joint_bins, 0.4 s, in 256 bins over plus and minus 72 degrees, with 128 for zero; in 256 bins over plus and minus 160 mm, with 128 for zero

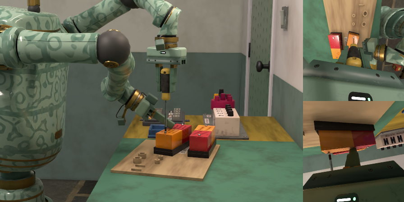R joints 103 1 -118 110 57 -98 148, 505 58 88, 81 15 -56, -18 98 0, 0. L joints 133 3 -122 81 155 -84 158, 500 -5 213, 0 0 -100, -95 30 0, 30. Torso joints 280. Base. Camera 691 -1354 414, -17 97 -17, 99 17 0

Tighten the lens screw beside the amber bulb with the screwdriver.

128 128 128 128 128 128 128 0 126 129 130 128 125 126 120 48 128 128 128 128
